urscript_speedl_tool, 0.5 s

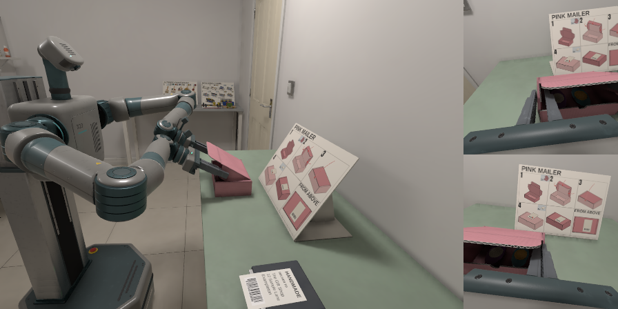R -15 390 821, 88 46 13, 13 3 -99, 2. L -61 382 1019, 88 45 12, 16 -4 -99, 20. Base. Camera 1303, 1 35 94, 100 -3 0

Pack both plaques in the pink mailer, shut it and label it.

speedl(in_tool([0.000, -0.002, 0.000, 0.00, 0.00, 0.00]), a=5) # right
rq_move(255) # right
speedl(in_tool([0.054, -0.089, 0.012, -0.52, -0.36, 0.08]), a=5) # left
rq_move(195) # left
set_base([0.000, 0.000, 0.002])
